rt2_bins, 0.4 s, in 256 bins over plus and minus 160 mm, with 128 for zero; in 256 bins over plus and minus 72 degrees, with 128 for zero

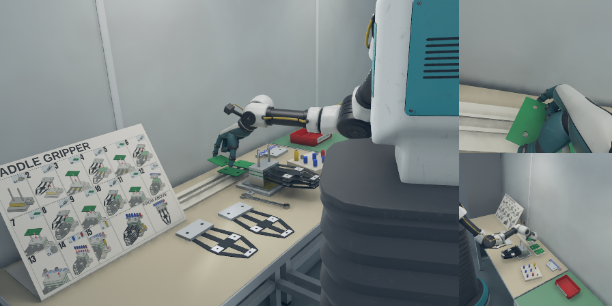R 516 -521 932, 24 29 -92, 77 -64 0, 58, tips 15 -2 124, 15 98 125, 7 45 62, -10 42 56, -22 42 51. Base. Camera 94 679 1394, 30 -90 -33, -95 -29 -7

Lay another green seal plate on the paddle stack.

0 94 130 160 127 127 87 142 128 128 128 128 128 128 128 128 128 128 129 127 128 128 128 128 128 128
